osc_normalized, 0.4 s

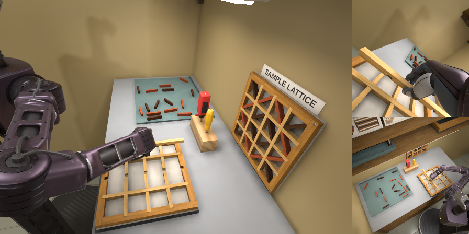R 210 -388 102, 17 13 -98, 77 60 21, 7, tips 13 28 105, 21 47 106, 6 49 105, -9 36 47, -18 35 43. Base. Camera -169 -704 614, 72 33 -61, 45 -89 5

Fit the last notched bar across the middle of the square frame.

[-0.368, -0.179, -0.041, 0.032, -0.034, 0.014, 1.00, 0.000, 0.000, 0.000, 0.000, 0.000, 0.000, 0.000, 0.000, 0.000, 0.000, 0.000, 0.000, 0.000, 0.000, 0.000, 0.000, 0.000, 0.000]
